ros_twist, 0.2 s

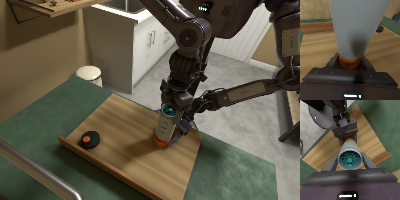R 475 -47 205, 0 0 -100, 70 72 0, 72. L 469 -43 35, 73 -50 -47, -56 -83 0, 67. Base. Camera 879 -43 644, -70 -14 -70, -30 95 10

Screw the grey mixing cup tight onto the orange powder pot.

right_twist: {linear: {x: 0.001, y: 0.000, z: -0.021}, angular: {x: 0.00, y: 0.00, z: -0.20}}
right_gripper: {position: 0.062}
left_twist: {linear: {x: 0.000, y: 0.000, z: 0.000}, angular: {x: 0.00, y: 0.00, z: 0.00}}
left_gripper: {position: 0.057}
cmd_vel: {linear: {x: 0.000, y: 0.000}, angular: {z: 0.00}}
